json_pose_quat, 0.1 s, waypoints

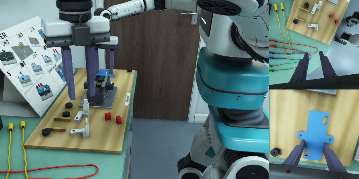R 533 -262 25, 1 0 -100, 100 5 1, 59. L 451 301 210, 0 0 -100, -84 -54 0, 34. Base. Camera 278 780 469, 9 -89 -45, -99 -11 3
{"right": {"position": [0.533, -0.262, 0.025], "rotation": [0.003, 0.689, 0.725, 0.001], "gripper": 0.059}, "left": {"position": [0.451, 0.301, 0.210], "rotation": [0.001, -0.879, 0.477, 0.000], "gripper": 0.034}, "base": [0.000, 0.000, 0.000]}

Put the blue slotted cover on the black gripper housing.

{"right": {"position": [0.533, -0.260, 0.049], "rotation": [0.000, 0.692, 0.722, 0.000], "gripper": 0.049}, "left": {"rotation": [0.002, -0.877, 0.480, 0.001]}}
